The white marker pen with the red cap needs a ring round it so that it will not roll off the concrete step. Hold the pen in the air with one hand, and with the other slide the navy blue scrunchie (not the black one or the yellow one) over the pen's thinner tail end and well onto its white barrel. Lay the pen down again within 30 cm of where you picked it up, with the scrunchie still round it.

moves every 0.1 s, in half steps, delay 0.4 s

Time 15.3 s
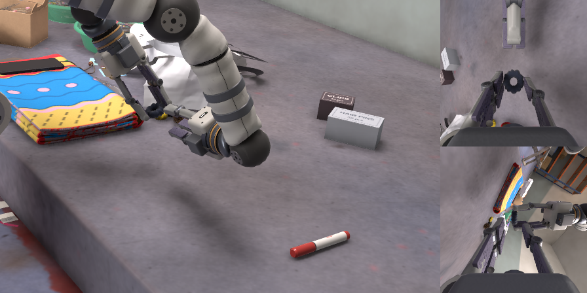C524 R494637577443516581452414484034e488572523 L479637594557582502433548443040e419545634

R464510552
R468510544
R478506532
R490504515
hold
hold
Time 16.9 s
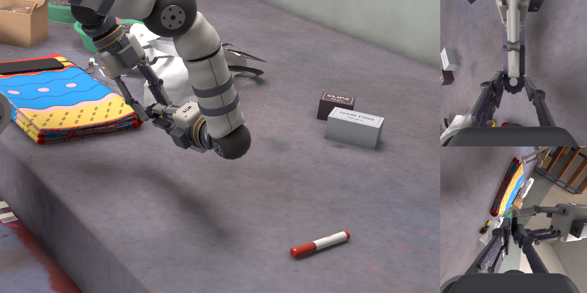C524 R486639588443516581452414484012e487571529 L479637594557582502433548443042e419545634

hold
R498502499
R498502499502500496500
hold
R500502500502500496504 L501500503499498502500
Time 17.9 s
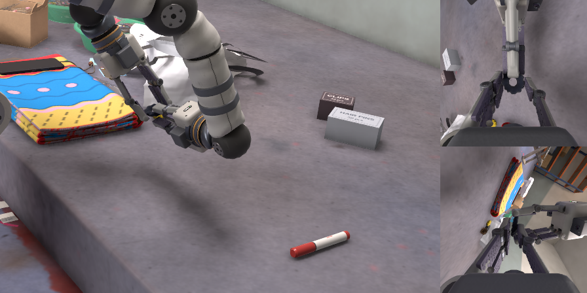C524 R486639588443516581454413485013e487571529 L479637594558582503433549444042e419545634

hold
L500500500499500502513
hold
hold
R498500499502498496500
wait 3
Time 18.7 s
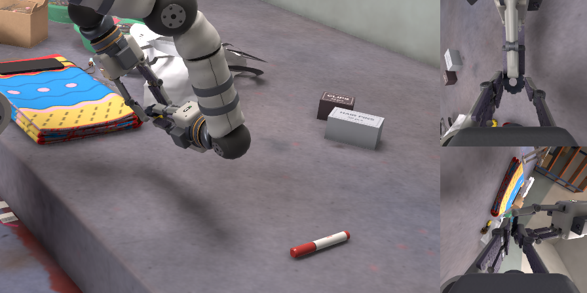C524 R486639588444516581453413485013e487571529 L479638594559581503434551445042e419545634

hold
L491486500498498504500
L479470501496498503479
L467452500494496504500
R500500500502500496500 L461448499488494503500
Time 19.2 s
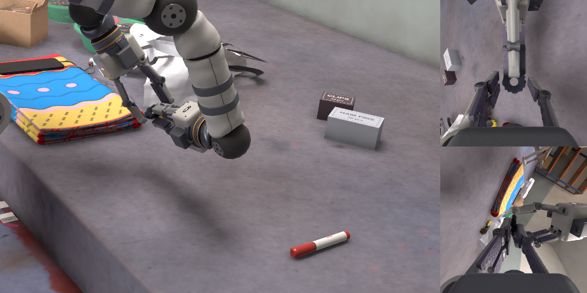C524 R486639588443517580452414484011e487571529 L480637594558581503433550444055e419545634

R502500501508498488500 L469464501474486508500
R502500501515496478500 L480486506460478510500
R500500500526492464500 L488506507445472513500e457530566
R498500499535490450500 L489512508438468515500e450542572
R500500500541488442500 L491514509433466515500e448550566
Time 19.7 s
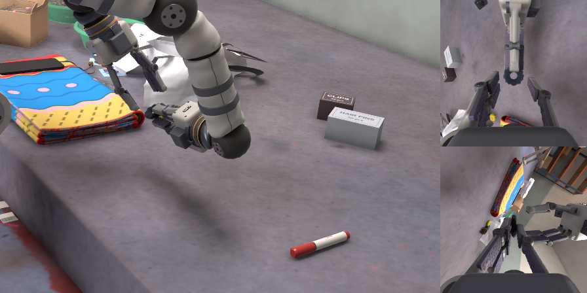C524 R486639588443517581451414483011e488571529 L473629594556583500434545439052e415537639

R500500500545486439500 L491512509433464515500e452546555
R500500500545486439500 L493512510433464515500e453542546
R498500499544486437500 L492512507432464516500e457534539
R500500500544488437500 L491514509434466517500e471524524
R500500500544488437500 L491512509435466515500
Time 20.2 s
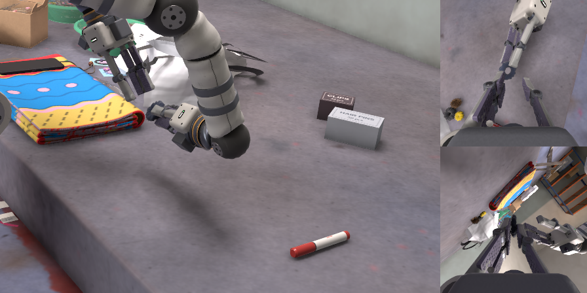C524 R486639588444517581430439464011e488571528 L471630595550583477448509415034e406543651

R500500500545486439500 L495510511433464515500e511482490
R500502500543486438500 L497510512433462515500e511494492
R499502502543486438500 L491510509432464516500
R499500502545486437500 L491510509435464515500
R498500499545486437500 L493510510435466515500
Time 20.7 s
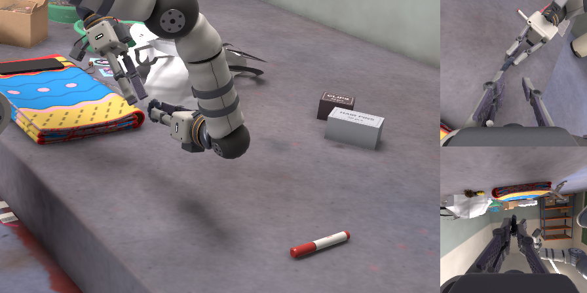C524 R486639588444517581418496443011e488571526 L468633597551570450476455414034e398550658

R500500500545488437500 L494512513433464515500
R500500500542488440500 L492512512433464515500
R499500502537488447500 L492512512435464515500
R500500500528492460500 L494510513435464515500
R500500500519494474500 L496510513433464515500
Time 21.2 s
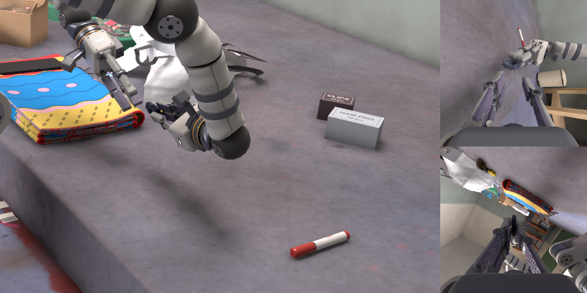C524 R486639588443516581437555445011e488572524 L467635600561545435506415447034e398555659

R498500499511498487500 L497510510438466513500
L502510505443470513500e484556488
R500500500 L514508498458476509500e497544483
L522508491471484506500e509532480
L520504490488492503500
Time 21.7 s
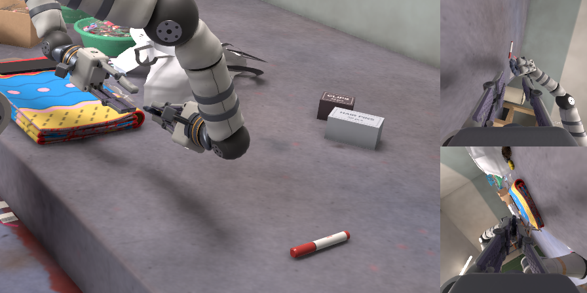C524 R486639588443516581469587461011e488573522 L466638603576519438526403503034e391571660

L510502494495496502500
L503500499
hold
hold
hold
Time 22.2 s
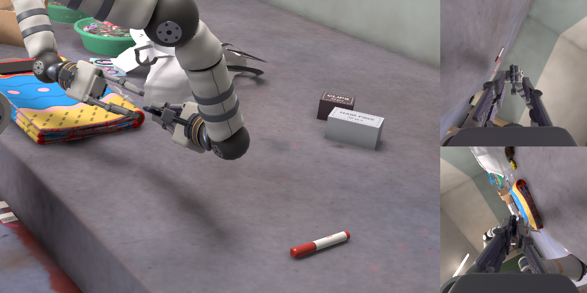C524 R486639588443516581471588462011e488573522 L469640602585505448529412538034e390581657

hold
L506500496
L513500491
L523502484
L528502483
L527502484
L520502490
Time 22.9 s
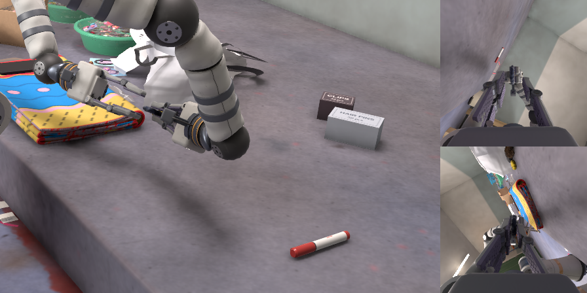C524 R486639588443516581471588462011e488573522 L470640602586506449529412538034e390581656

L510502494
hold
hold
L500500500500500500475
hold
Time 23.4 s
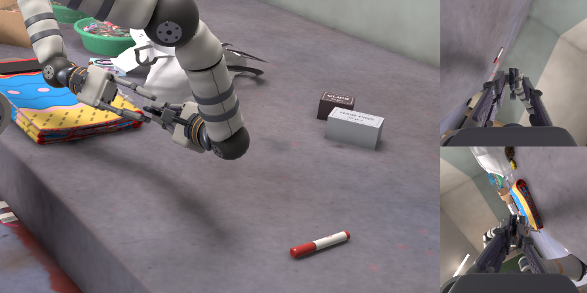C524 R486639588443516581471588462011e488573522 L475640598585506448529412538034e394583653

hold
hold
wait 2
L502498501500500500497
hold
hold
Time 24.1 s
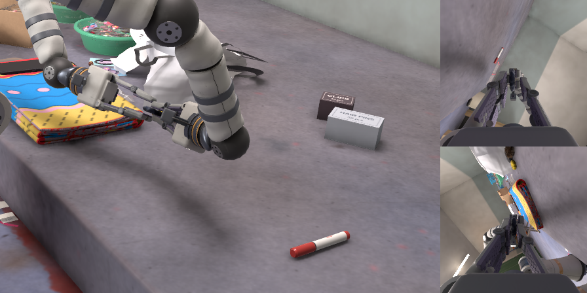C524 R486639588443516581471588462011e488573522 L475640598586506448529412538015e394583653

hold
R498502499498500499522
hold
hold
hold
R500500500
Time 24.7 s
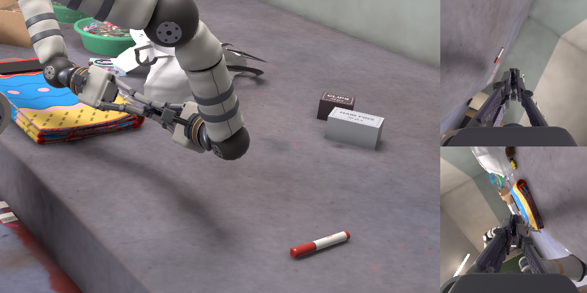C524 R486639588443515581470588463010e488573522 L475640598585506448529412538010e394583653

hold
hold
hold
R508496488500500500523
R518494476
R533492454499498497500
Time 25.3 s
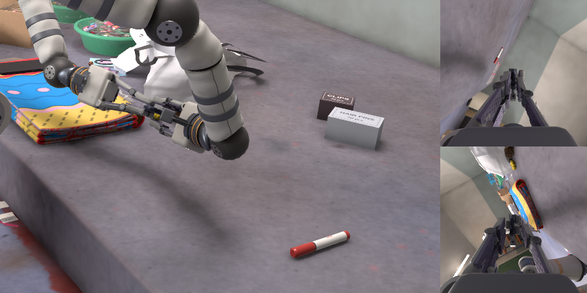C524 R486639588443516581471588462032e489573522 L475640598585506448529412538010e394583653

R547492438496498494500
R556498429491496487500e504490478
R561508427484494477500e504482482
R570518423476492462500e510470485
R583526415468490451500e510458485
R590530410464488445500e509456486
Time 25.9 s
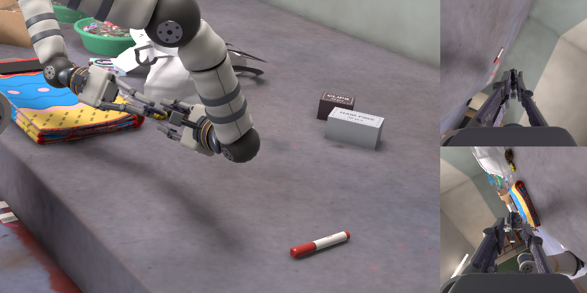C524 R491638581443518580473588461043e489572518 L475640598585506448529412538010e394583653

R593530407461488443500e509454491
R595532404459488443500e505454494
R595530404460488441485
R595530404461488442500
R597532404460488441500
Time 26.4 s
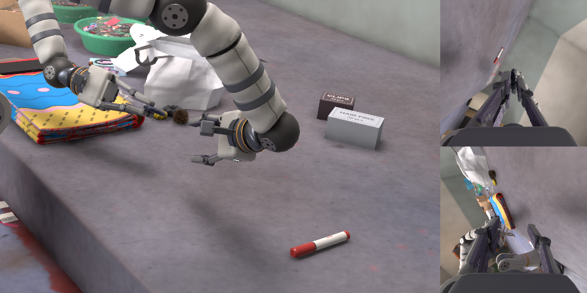C524 R508642562448549570501582443055e491565514 L475640598585506448529412538010e394583653

R598542407459488443500
R599548410459488443500
R592544415462488444500
R582530422466490451500
R562518441474492461500
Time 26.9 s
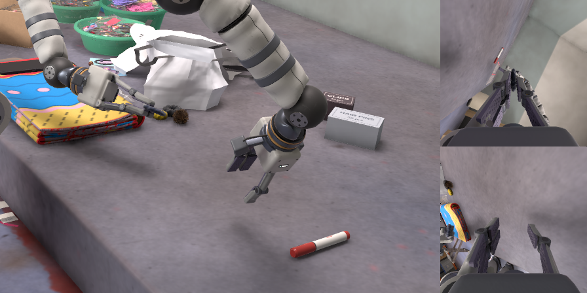C524 R530649539474585545539552424052e492557512 L475640598585506448529412538010e394583653

R541510460483496474500
R520506481491498487500
hold
hold
hold
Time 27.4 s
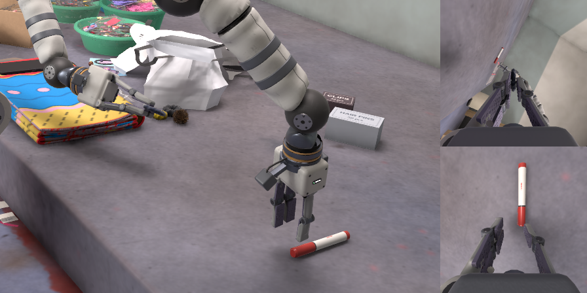C524 R549657521509598519559510420040e492558512 L475640598585506448529412538010e394583653

hold
hold
hold
R499512506498500499500
R501524512494500499500
R503538512491500500500
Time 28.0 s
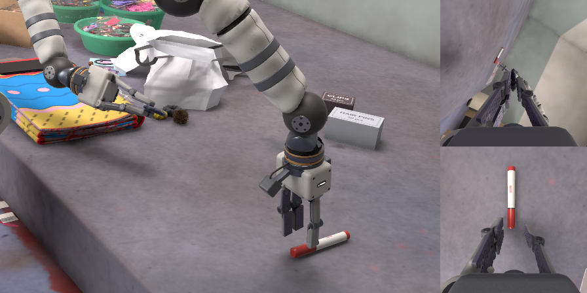C524 R552658518514598515560504420040e492558512 L475640598585506448529412538010e394583653

R506542512493500501500
R505536509
R504526506
R502514501
hold
hold
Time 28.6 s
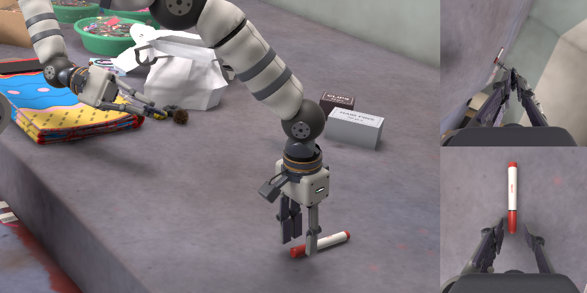C524 R552665520514599510560500420040e490569516 L475640598585506448529412538010e394583653

R500500500500500500460
hold
hold
hold
hold
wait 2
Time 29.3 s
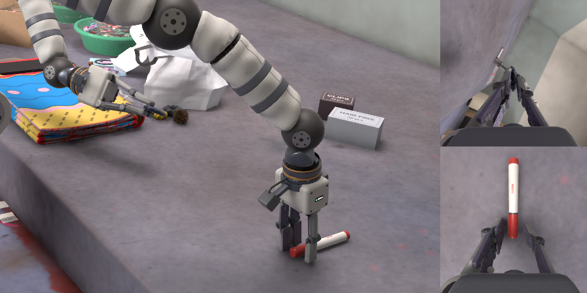C524 R553667521514598510560500420040e489572516 L475640598586506448529412538010e394583653

hold
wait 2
R500482500 L509500500496498505500
R496460503 L522498500487496509500
R484434515505494504500 L546496502473492518500
R466424530511488510500 L565496502463488527500
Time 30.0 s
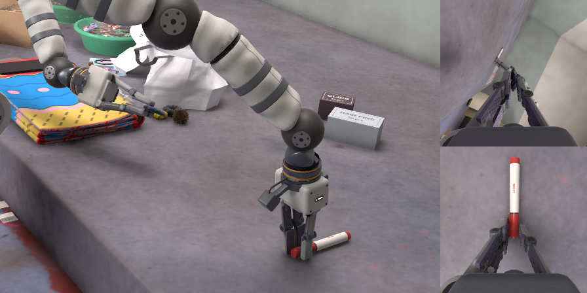C524 R553667521514598510560500420019e489572516 L475640598585506448529412538010e394583653

R438434555520480518500 L583496502454482536500
R415450575528472525500e502430492 L595494501448480539500
R400466589533466529500 L599494501447480541500
R393470595536464531500 L598494503445480540500
R387470597537464533500 L594494503448480539500
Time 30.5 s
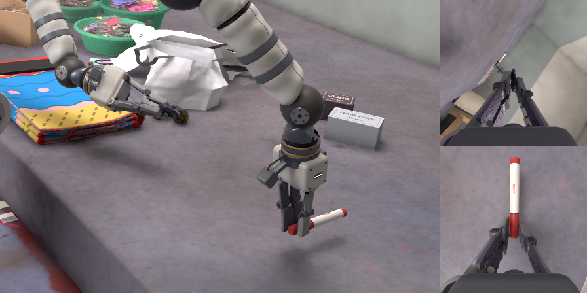C524 R549656524511598515563505423019e492557516 L485640598587508452537425555010e398583650

R390470596538464532500 L582496504454482536500
R394470591536464531500 L563496503467486528500
R405472583534468527500 L541498502478490518500
R426478562525476521500 L521500503489494510500
R452484541517484515500 L508502502
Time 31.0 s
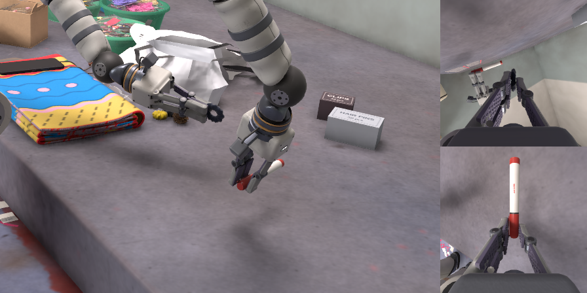C524 R525648545482590539576538447019e492545514 L507638598590517460544469584010e408582639

R475492519509490509500
R489498508505496504500
hold
hold
hold
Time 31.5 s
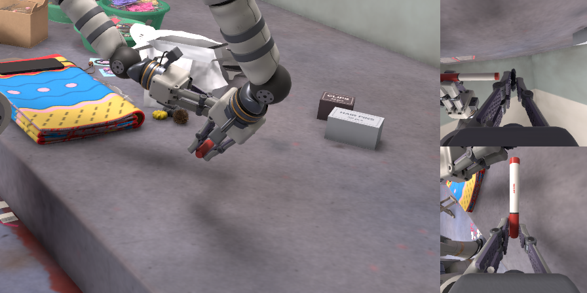C524 R507642561458575551576560474019e492546514 L514638599590522462541486590010e413581633

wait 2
L499500497
L496502494
L496502489
L496504489
L497504488
L494504488
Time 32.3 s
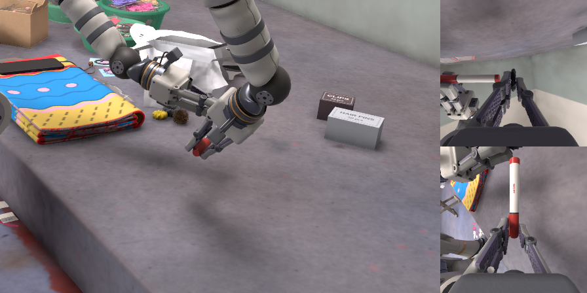C524 R507642561458575551576560475019e492547514 L514638598590522462541486590010e412582633

L494502488
L494502488
L495502487
L494502488
L494502488
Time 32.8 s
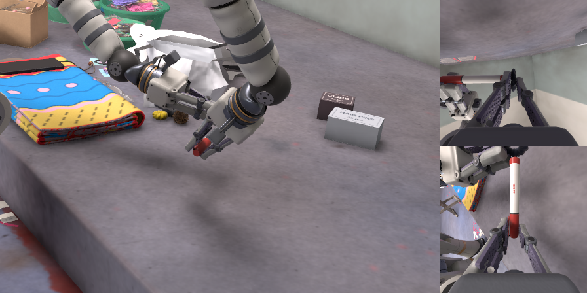C524 R507642561458575551576560475019e492547514 L513639596590522462541486590010e412582632

L494502488
L494502488
L496502489
L494502488
L494502488
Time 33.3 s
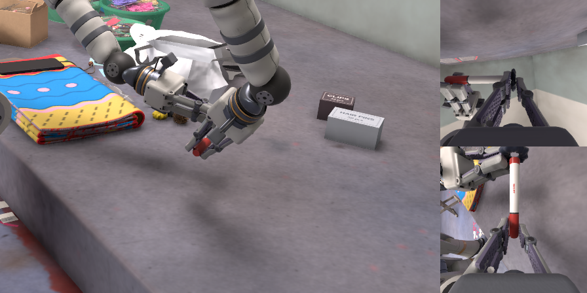C524 R507642561458575551576560475019e492547514 L512639593590522462541486590010e412583633

L494502488
L494500488
L495500491
hold
hold
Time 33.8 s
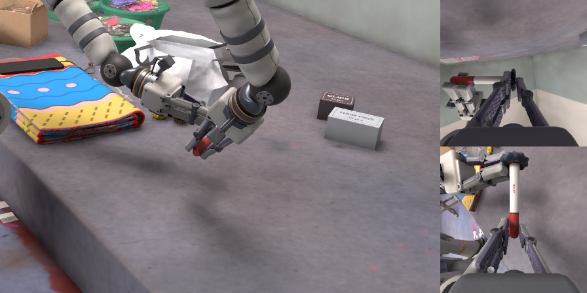C524 R507642561458575551576560475019e492547514 L511640590590522462541486590010e411584633

hold
L495502491
L490502480
L485504466
L482506463
L482506463
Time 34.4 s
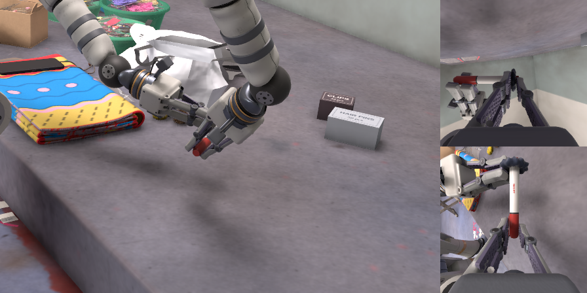C524 R507642561458575551576560475019e492547514 L510640589590522462541486590010e411584633

L487504472500500500514
L493502483
hold
hold
hold
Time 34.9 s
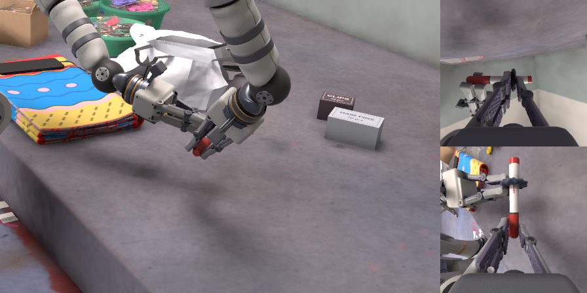C524 R507642561458575551576560475019e492547514 L507641582590522462541486590010e410586632

hold
hold
hold
L484496506
L466492515
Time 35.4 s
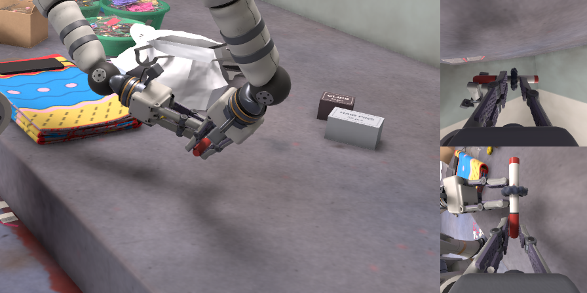C524 R507642561458575551576560474019e492547514 L506641580590522462541486590024e410587631

R503500499 L449482529
R508504497497500496500 L439472540e469466569
R522510491494502488500 L442458556e466452577
R540518486491504478500 L453448566
R565528476486508464500 L470450559
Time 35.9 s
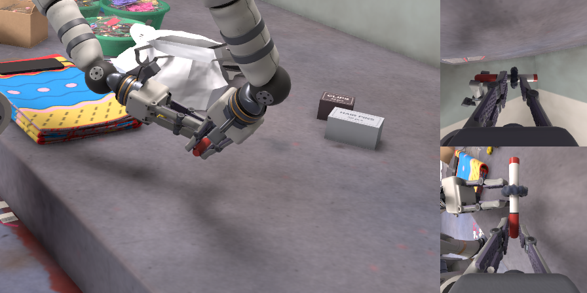C524 R507642561458575551576560475019e492547514 L503641581590522462541486590024e409586634

R584536467480510455500 L481462544
R598544462477512447500 L491480524
R600552462475512446500
R591566464478512449500
R576576470480510457500 L500500500
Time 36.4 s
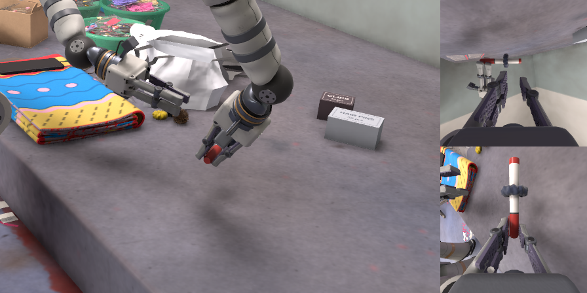C524 R514645558468582548582549470019e492546515 L492631594590522463541485590024e401576651

R552568480486508469500
R530552488492504480500
R514532493
R504522497499500497521
hold
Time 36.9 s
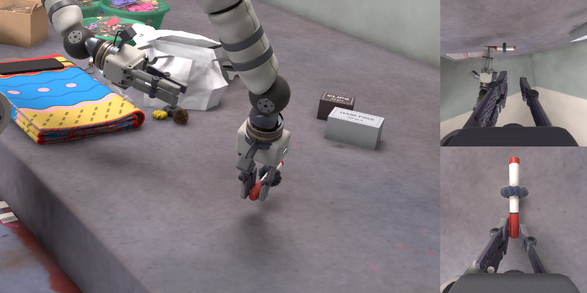C524 R535659550506594533590509457019e492551518 L490629597590522462541486590024e399573653

hold
hold
hold
hold
hold
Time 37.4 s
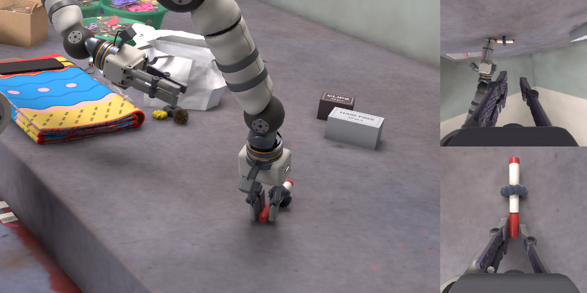C524 R539667549515594529589500455019e492558519 L490629597590522462541486590024e399573653

hold
R497484496500500500530
R494466490
R492436480
R487416472
R486398469
